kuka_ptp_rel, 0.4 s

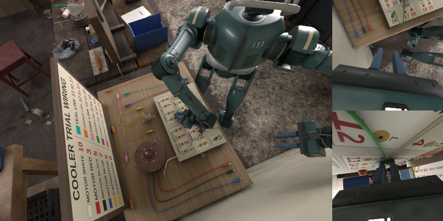R joints 102 5 -130 92 101 -102 -3, 403 -170 820, -12 -76 -64, 99 -15 1, 13. L joints 99 75 -86 110 118 -78 -44, 419 263 980, 9 -51 -85, -98 -19 0, 25. Torso joints 306. Base. Camera 698 -46 1598, -35 -23 -91, -40 91 -8

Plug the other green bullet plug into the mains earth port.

R: PTP_REL {A1 2.93, A2 0.13, A3 0.63, A4 1.24, A5 1.77, A6 -0.56, A7 0.74}
R: GRIP(0.0)
L: PTP_REL {A1 0.03, A2 0.27, A3 0.04, A4 0.24, A5 0.04, A6 0.03, A7 -0.05}
